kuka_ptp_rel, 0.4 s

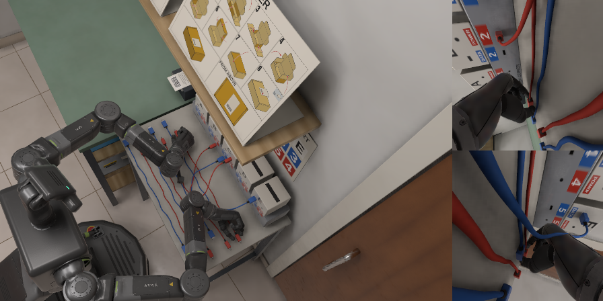R joints 88 29 -97 94 19 -107 42, 590 -267 11, 0 -86 -51, 100 0 0, 10, tips 15 29 124, 16 65 125, 7 43 74, -10 40 66, -22 39 59. L joints 83 22 -89 90 16 -111 39, 589 207 11, 0 83 -56, -100 0 0, 10, tips 14 -29 124, 15 -65 125, 7 -44 74, -10 -40 66, -21 -39 59. Torso joints 182. Base. Camera 269 -489 1544, 27 32 -91, 86 -50 8

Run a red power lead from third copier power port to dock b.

R: PTP_REL {A1 -0.11, A2 0.00, A3 -0.04, A4 -0.06, A5 -0.07, A6 0.07, A7 0.06}
R: GRIP(2.8)
R: SET_thumb({thumb_x -0.1, thumb_y 5.0, thumb_z 0.0})
R: SET_index({index_x 0.1, index_y -4.4, index_z -0.5})
L: PTP_REL {A1 -0.09, A2 -0.04, A3 -0.03, A4 -0.08, A5 -0.06, A6 0.06, A7 0.05}
L: GRIP(5.7)
L: SET_thumb({thumb_x 0.7, thumb_y -2.9, thumb_z 0.0})
L: SET_index({index_x 1.1, index_y 3.8, index_z 0.1})
